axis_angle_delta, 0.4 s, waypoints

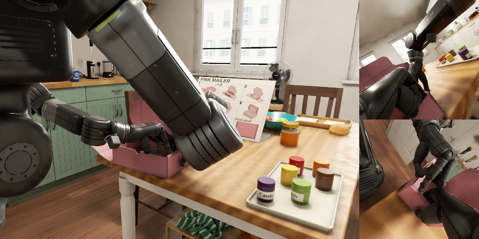R 450 -90 29, 17 2 -98, -22 98 -2, 3, tips 15 46 123, 21 65 124, 4 63 124, -12 61 120, -27 63 109. L 396 -76 82, 56 -31 -76, -66 38 -64, 0, tips 21 -44 80, 18 -48 125, 6 -44 74, -10 -40 66, -22 -39 60. Base. Camera -186 -553 353, 78 58 -22, 60 -80 1

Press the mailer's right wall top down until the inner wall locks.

right position: 0.0 -0.1 -0.3; rotation: -0.80 0.04 0.59 0.3; gripper: 0.1; thumb: 0.2 2.7 -1.4; index: 0.0 -1.3 -0.4; middle: 0.0 -1.0 -0.4; ring: 0.0 -0.5 -0.2; little: 0.0 0.0 0.0
left position: 0.0 0.0 -0.5; thumb: 0.0 0.0 0.0; index: -0.1 -0.1 0.0; middle: 0.0 0.0 0.0; ring: 0.0 0.0 0.0; little: 0.0 0.0 0.0
base: 0.0 0.0 -0.1
